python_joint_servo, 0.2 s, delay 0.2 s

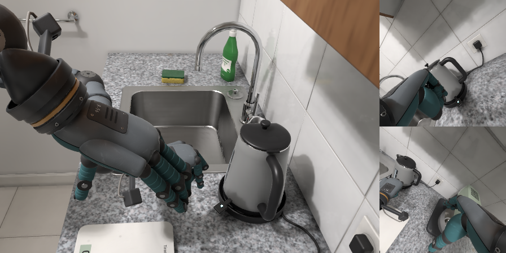R joints 121 57 -77 92 -93 98 -145, 461 -261 373, 0 0 -100, 100 0 0, 96, tips 15 -12 123, 21 106 124, 4 106 125, -13 107 122, -28 104 102. L joints 80 0 -88 80 12 -94 92, 583 -47 156, 49 13 -86, -83 -23 -50, 0, tips 21 -44 80, 17 -48 125, 6 -44 74, -10 -40 66, -22 -39 60. Torso joints 782. Camera 493 -542 674, 10 80 -59, 99 -9 5
right.servo_j([2.109, 0.996, -1.337, 1.613, -1.626, 1.715, -2.534])
right.gripper.move(0.096)
right.move_thumb(0.015, -0.012, 0.123)
right.move_index(0.021, 0.106, 0.124)
right.move_middle(0.004, 0.106, 0.125)
right.move_ring(-0.013, 0.107, 0.122)
right.move_little(-0.028, 0.104, 0.102)
left.servo_j([1.392, 0.007, -1.530, 1.394, 0.210, -1.644, 1.599])
left.gripper.move(0.000)
left.move_thumb(0.021, -0.044, 0.080)
left.move_index(0.017, -0.048, 0.125)
left.move_middle(0.006, -0.044, 0.074)
left.move_ring(-0.010, -0.040, 0.066)
left.move_little(-0.022, -0.039, 0.060)
torso.move(0.782)

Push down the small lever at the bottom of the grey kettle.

right.servo_j([2.110, 0.993, -1.337, 1.610, -1.627, 1.716, -2.534])
left.servo_j([1.424, -0.012, -1.529, 1.440, 0.245, -1.709, 1.608])
left.move_index(0.017, -0.048, 0.124)
left.move_middle(0.006, -0.044, 0.075)
torso.move(0.781)
